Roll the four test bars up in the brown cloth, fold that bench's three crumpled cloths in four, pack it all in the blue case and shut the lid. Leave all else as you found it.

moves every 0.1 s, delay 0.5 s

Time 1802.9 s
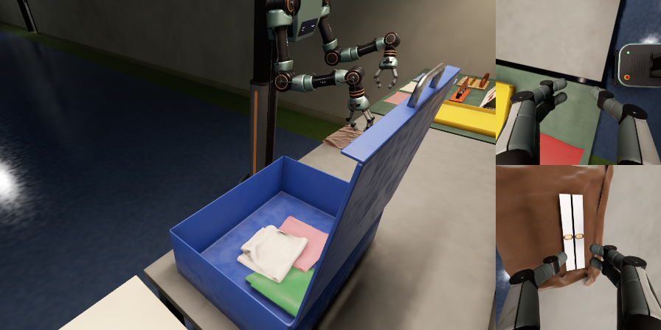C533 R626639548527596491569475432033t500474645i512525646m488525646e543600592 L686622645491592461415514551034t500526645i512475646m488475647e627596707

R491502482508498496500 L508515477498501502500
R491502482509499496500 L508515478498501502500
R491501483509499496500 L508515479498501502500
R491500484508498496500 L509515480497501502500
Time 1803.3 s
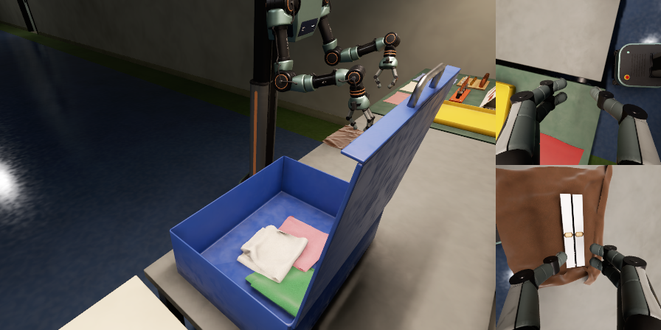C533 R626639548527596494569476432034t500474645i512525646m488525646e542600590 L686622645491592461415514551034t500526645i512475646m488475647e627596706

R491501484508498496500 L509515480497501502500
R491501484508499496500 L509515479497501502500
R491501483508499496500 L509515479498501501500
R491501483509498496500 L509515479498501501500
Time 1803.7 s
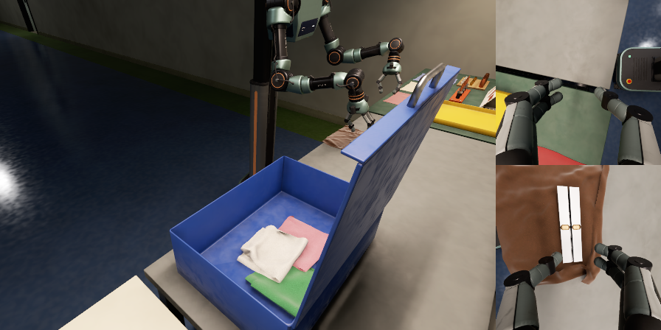C533 R623640541532595506569481431049t500467645i512533647m488532646e536596578 L690629636487590459416512552049t500534645i512467647m488468647e630593698

R491501484509498496500 L509514479497501502500
R492501486508499496500 L508513481497500502500
R494500491 L505508489
R498499497501500499500
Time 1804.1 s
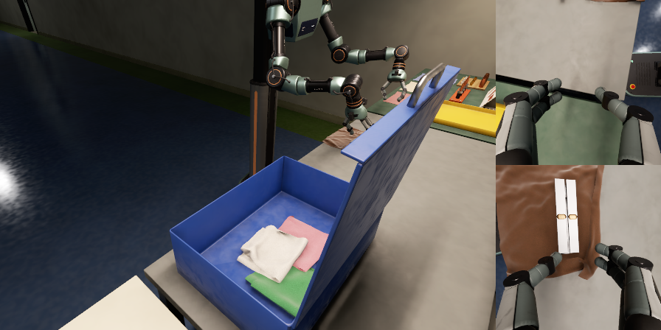C533 R619641535537591517570485430049t500466645i512533647m488533646e532591569 L694636627483588456416511553050t500534645i512467647m488467647e635588692

hold
L499499502
hold
hold
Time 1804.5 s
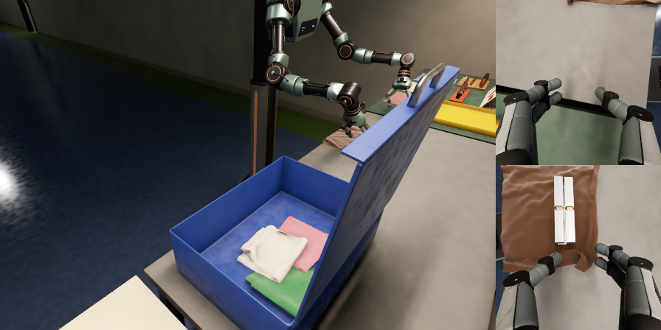C533 R616642528541586529571490430049t500466645i512533647m488533646e532587563 L697642618480586453416510554050t500534645i512467647m488467647e641582686

hold
R501499503 B500499499
R503498505500499500500 B500498498
R506498507 B500496496
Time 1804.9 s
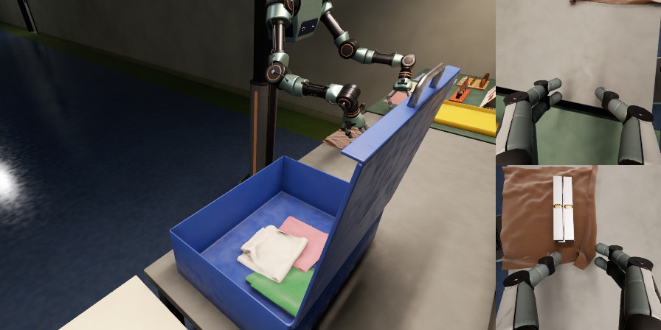C533 R616642528541586529571490430049t500466645i512533647m488533646e532587563 L698642618481586453416511554050t500534645i512467647m488467647e641582686

R509499509500499500500 B499494495
R511500511500499500500 B499492493
R513499512500498499500 B499490492
R515498514500498499500 B499488490
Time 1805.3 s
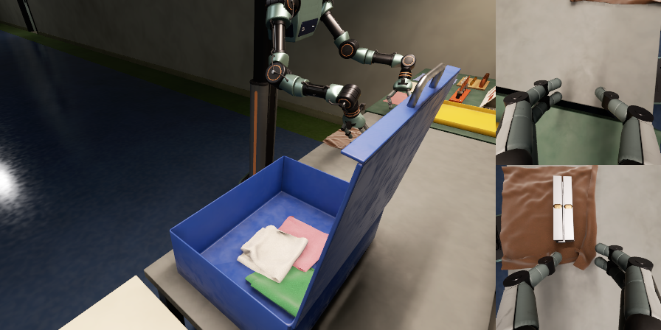C533 R616642528541586529571490430049t500466645i512533647m488533646e532587563 L698642617481586453416511554050t500534645i512467647m488467647e641582685

R518499516500498500500 B499487489
R519499518500497500500 B499487488
R520499519500497500500 B499486488
R522498520500497500500 B499485487
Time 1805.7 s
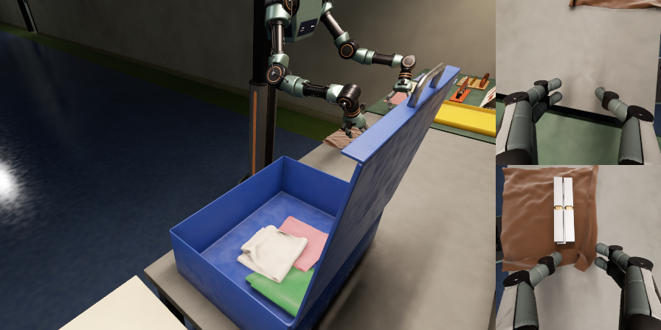C533 R616642528541586529571490430049t500466645i512533647m488533646e532589564 L695642613480586453417511555050t500534645i512467647m488467647e639582681

R524498522500497500500 B499484486
R523499521500497500500 B499484485
R523499522500497500500 B498483485
R524499522500497500500 B498483485
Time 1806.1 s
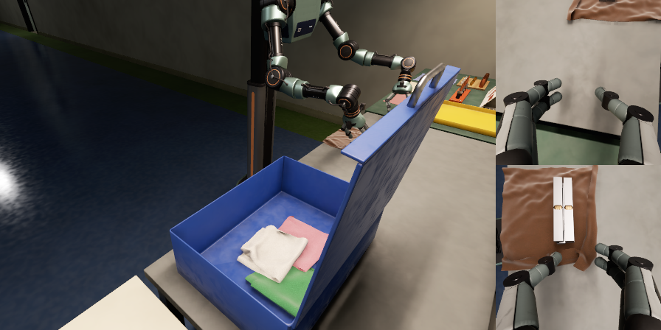C533 R616642528541586530571490431049t500466645i512533647m488533646e532591564 L690642603478586454419511558050t500534645i512467647m488467647e636582674

R524498522499497500500 B498483485
R523499521499497500500 B499483486
R522499521500497500500 B499484486
R521499519 B499485487
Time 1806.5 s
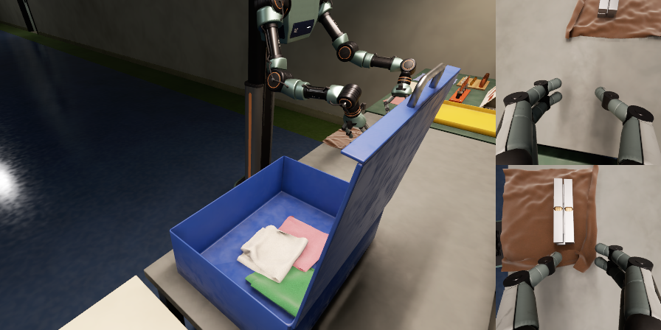C533 R617642528541586530571490431049t500466645i512533647m488533646e533593564 L683642592476586455422511561050t500534645i512467647m488467647e632582664

R520499519500498500500 B499486487
R519498518500498500500 B499487489
R516498515500498500500 B499489490
R515499514500498500500 B499489491
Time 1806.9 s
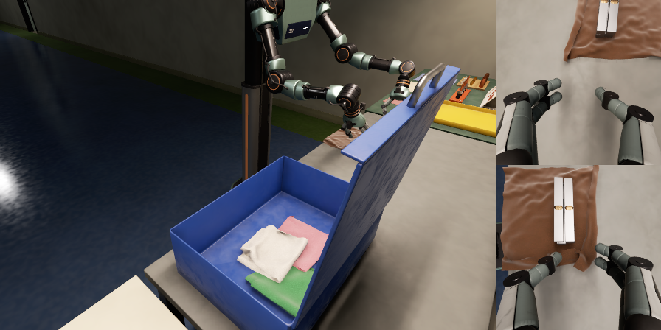C533 R617642528541586529572489431049t500466645i512533647m488533646e533593564 L675642581475586456424511565050t500534645i512467647m488467647e627582655

R512499513500498500500 B499491492
R510499510 B499493494
R507499507 B500495495
R505498506499499500500 B500496497
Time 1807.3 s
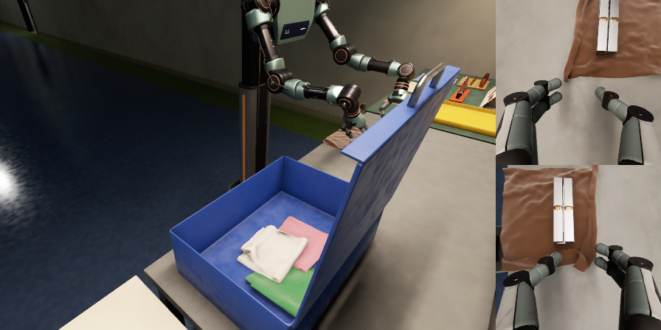C533 R617642528541586530571490430049t500466645i512533647m488533646e533592564 L668642572473586457427511567050t500534645i512467647m488467647e624582648

hold
R500499501
hold
hold
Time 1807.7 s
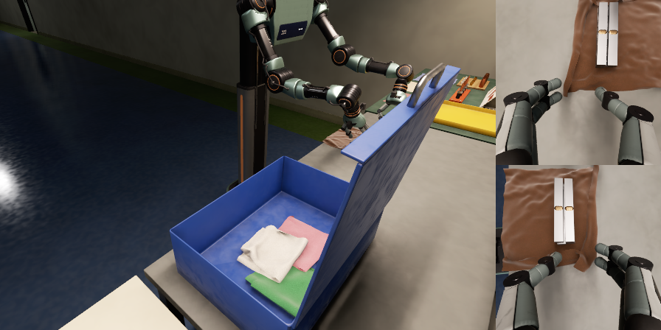C533 R616642528541586530571490430049t500466645i512533647m488533646e533591564 L664642566472586458428511569050t500534645i512467647m488467647e621582644

hold
hold
R500503500498500499500i500499500 L500503499499500498500t500499500i500501500m500501500
R500506499496500497500t500504500i500496500m500497500 L501507497498500496500t500495500i500504500m500504500
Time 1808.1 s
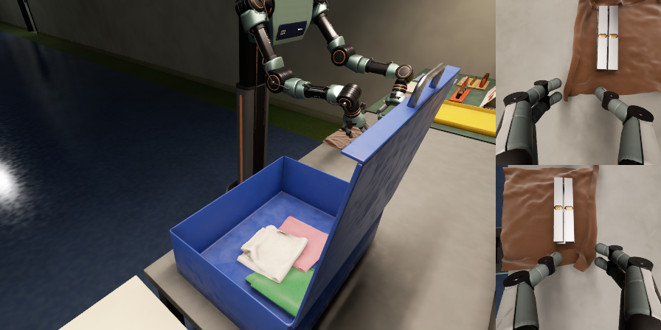C533 R617642528541586529572490431049t500466645i512533647m488533646e533591564 L663642565472586458428511569050t500534645i512467647m488467647e621582643

R501508500496500497500t500501500i500498500m500498500 L502509496497500496500t500498500i500502500m500502500
R501508499496501497500t500505500i500496500m500496500 L502508496497500496500t500495499i500504499m500504499
R501509499496501497500t500499500i500501500m500500501 L502509496497500495500t500501500i500499500m500499500
R500509499496500496500i500501500m500501500 L502509496497500495500i500499500m500499500
R501508499496500496500i500501500m500501500 L502509496497500495500
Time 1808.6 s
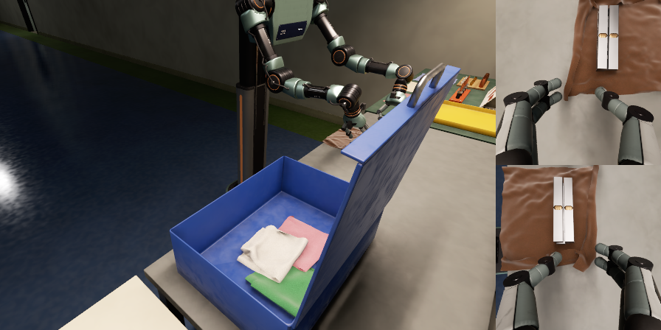C533 R617643528542586528571488431049t500467645i512533647m488533646e532592565 L664643565473586457429512569049t500534645i512467647m488468647e620582643

R500509499495500497500 L502509496497500495500
R501508499495500497500 L502509496496500496500
R501507500496500497500 L502508496497499496500
R500504500498501498500 L502505498498499497500
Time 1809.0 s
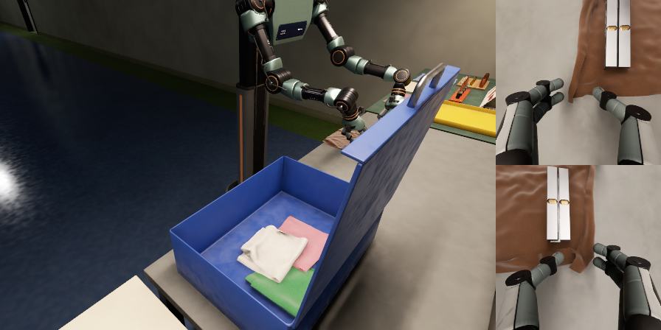C533 R618647527546586522570480431044t500469645i512530647m488530647e531593567 L665648563479586453430520568043t500530645i512470646m488470646e620583643

hold
R500499500
R500499501
Rt500503500i500496500m500496500 L499499501501500500500t500496500i500504500m500504500
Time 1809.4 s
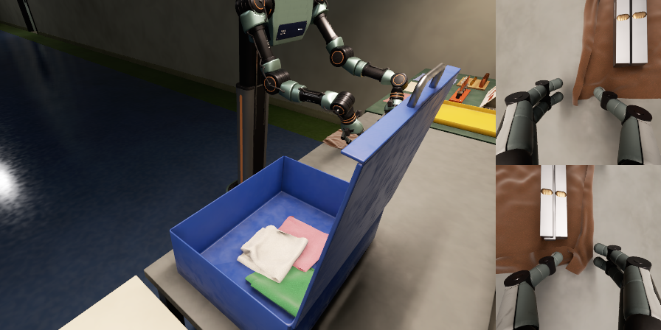C533 R619651526550585517569473433046t500468645i512531647m488531647e529595569 L667652560484585449431527567046t500532645i512469646m488469646e619583643

R499500500t500504500i500495500m500495500 L499500501503500500500m500505500
R499501500 L499500500505499499500t500496500i500505500
R500502499i500498500 L499500499506499499500t500494499i500504499m500504499
R500502499t500508498i500494498m500493498 L499500500506499500500t500499500i500501500m500501500
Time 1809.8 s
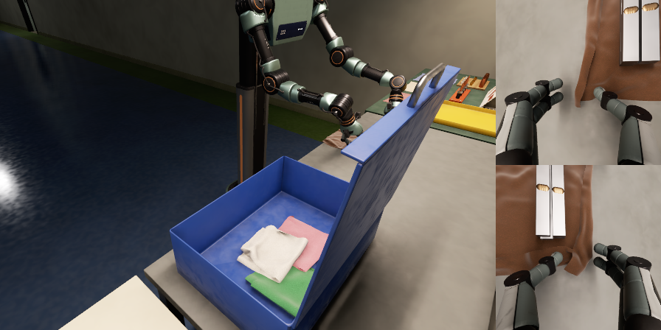C533 R619652526551584516568471433046t500468645i512531647m488531647e529595569 L667653560486584448431529566046t500532645i512469646m488469646e619583643

R499502500t500502500i500498500m500498500 L499501500506499500500t500494499i500504499m500504499
R499502500t500506499i500495499m500495499 L499501500507498499500t500501501i500500501m500499501
R500501499t500498501i500503501m500503501 L499501500506499499500
R501500498t500498501 L499500500504499499500t500503501
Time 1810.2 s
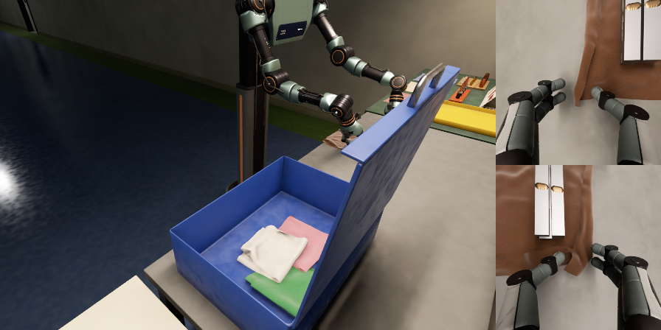C533 R619652526551584516568471433038t500471645i512526646m488526647e529595569 L667654560487588453431526568036t500527645i512474646m488474646e619581640

R502500498i500503501 L500500501503500500500
R502500498 L500499501
R503499497 L500499500
R503499497
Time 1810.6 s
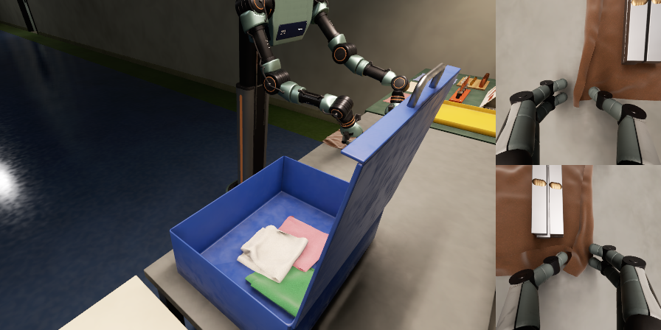C533 R619654525551584516568471433029t500476644i512523646m488522646e530594568 L667655559488591461430520568033t500525645i512475646m488475646e621577636

R503499497 L500498500
R503499497 L500499501
R503499497 L500499501
R503499497 L500499501
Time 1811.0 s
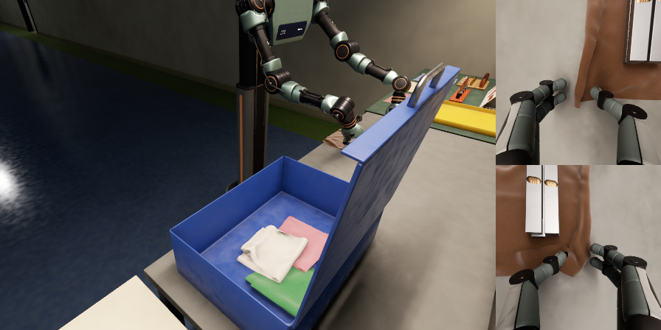C533 R620654524551584516568471433035t500473645i512526647m488525647e531593567 L668656559488592464430518569035t500527646i512474647m488474647e622574635

hold
L499499501
hold
hold
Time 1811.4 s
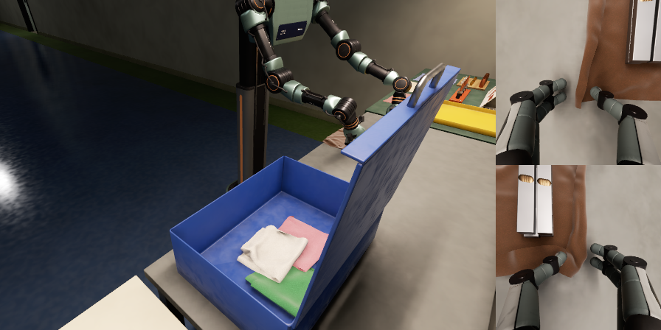C533 R622654522551584516568471433035t500473645i512526647m488526647e533592565 L668656559488592464430518569036t500527646i512474647m488474647e623572634

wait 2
R499499500
hold
Lt500501500
hold
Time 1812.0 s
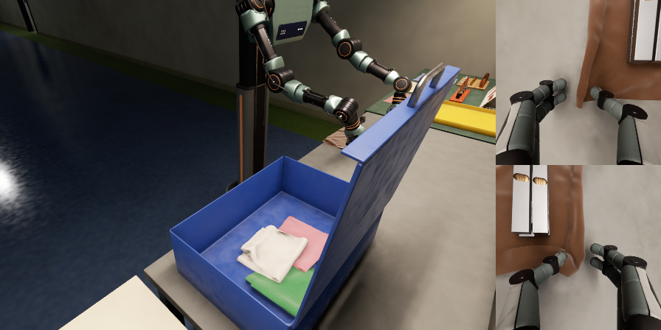C533 R622654521551584516568471433035t500473645i512526647m488526647e533591564 L669656559488592464430518569036t500527645i512474647m488474647e624571633

hold
Rt500505500i500495500m500495500 L498499502t500495500i500505500m500505500
R498499502 L497500503
R497499502i500495500m500495500 Li500505500m500506500
R497500503t500505500i500495500m500495500 L497499503t500495500i500505500m500506500
R498500502t500505500i500495500m500495500 Lt500496500i500505500m500506500
R498500503i500495500m500495500 L497500503t500495500i500505500m500506500
R497499503t500505500i500495500m500495500 Lt500496500i500506500m500506500
R497499503t500505500i500495500m500495500 L497499503t500496501i500506500m500506500
R497500503i500495500m500495500 L497499503t500496501i500506500m500506500
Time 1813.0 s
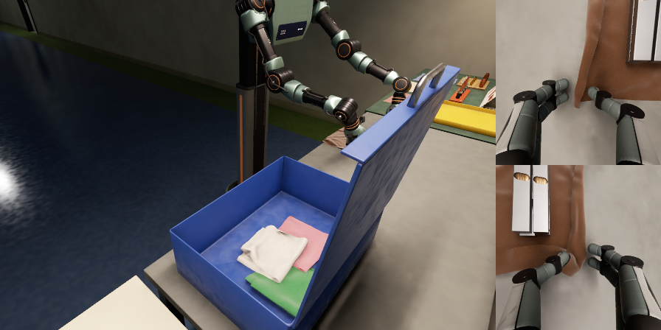C533 R622654522551584516568471433026t500478645i512521647m488521647e533592565 L668656559488592464430518569026t500522645i512479647m488479647e623573634

R497500502t500505500i500495500m500495500 Lt500496501i500506500m500506500
R497499503t500505500i500495500m500495500 L497500503t500494500i500506500m500506500
R498499502i500494500m500495500 Lt500494500i500506500m500506500
R498500503t500505500i500494500m500495500 L497499503t500494500i500506500m500506500
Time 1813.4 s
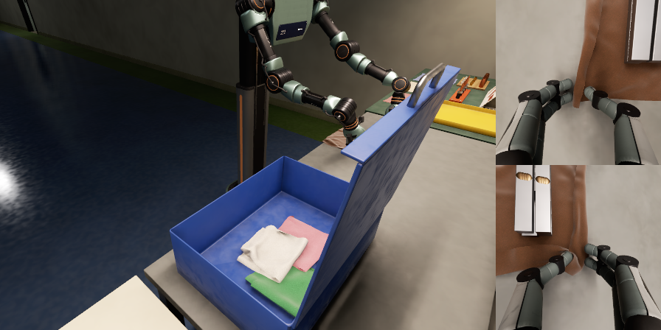C533 R621655523551584516568471433014t500484645i512515647m488515647e532592566 L667656560488592464430518569014t500516645i512485647m488486647e622575635

Rt500505500i500494500m500494500 Lt500494499i500506499m500507499
R498499502t500505500i500494500m500494500 Lt500494499i500506499m500506499
Rt500505500i500494500m500494500 Lt500498499i500502499m500503499
Ri500497499m500497499 Lt500492496i500506497m500508496
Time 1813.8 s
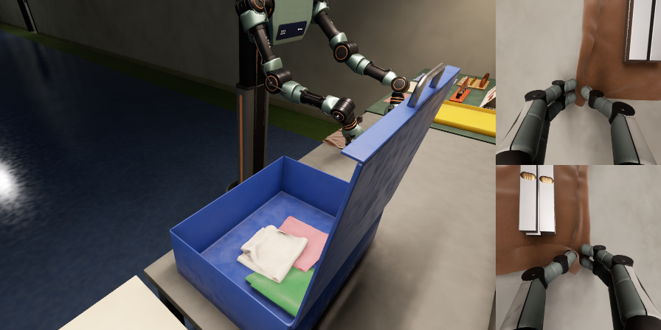C533 R620655524551584516568471433003t500490645i512510647m488510647e531593567 L667656560488592464430518569002t500511646i512492647m488492647e621577636

Rt500509496i500492496m500492496 Lt500486493i500511495m500513494
Rt500516492i500487493m500487493 Lt500482490i500514493m500515492
Rt500520489i500483492m500483492
Lt500485492
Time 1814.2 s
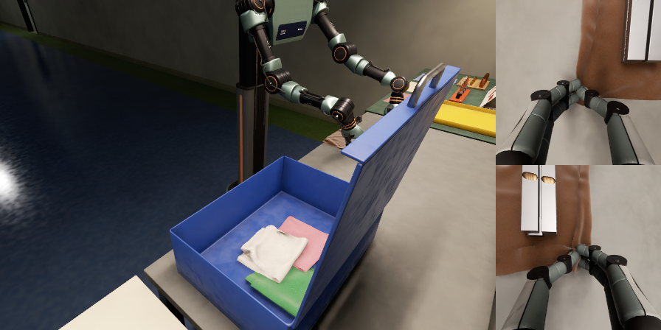C533 R620655524551584516568471433000t500493646i512505648m488505648e530593567 L667656560488592464430518569000t500506646i512497647m488496648e620577636

Ri500489494 Lt500486492i500512494m500512494
hold
L498498502
R500496501 L497495502
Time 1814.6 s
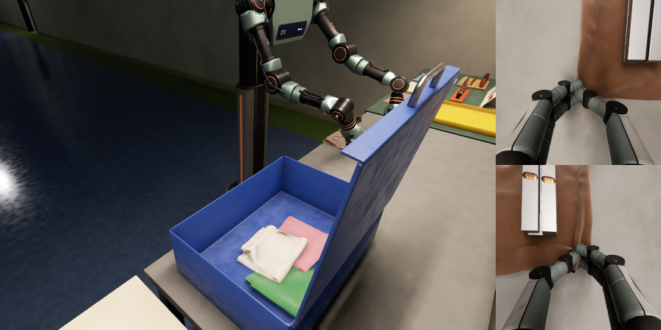C533 R620655524551584516568471433000t500496646i512499646m488504647e530593567 L666656561488592464430518569000t500502644i512499646m488499646e620577636

R500493501 L496492502
R500492501 L496490503t500489494i500510495m500510495
R500493501 L496491504t500493497i500506497m500506497
R501492501 L496491503t500495498i500505498m500505498
R501492501 L496492502
